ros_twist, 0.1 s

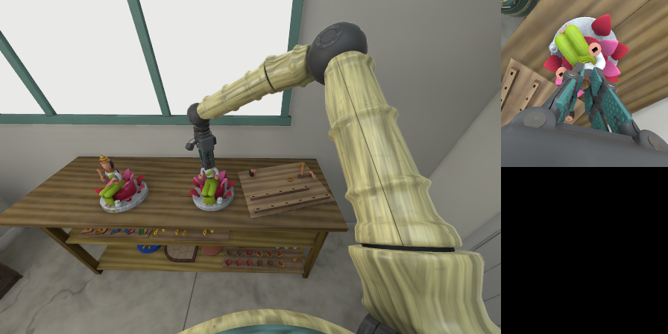R 821 -60 207, -1 -1 -100, 96 27 -1, 13. Base. Head -19 38. Camera 132 -28 703, 75 -25 -61, -32 -95 0

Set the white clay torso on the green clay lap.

twist: {linear: {x: 0.002, y: 0.002, z: -0.022}, angular: {x: 0.00, y: 0.00, z: 0.00}}
gripper: {position: 0.006}
cmd_vel: {linear: {x: 0.000, y: 0.000}, angular: {z: 0.00}}
head: {pan: 0.00, tilt: 0.00}
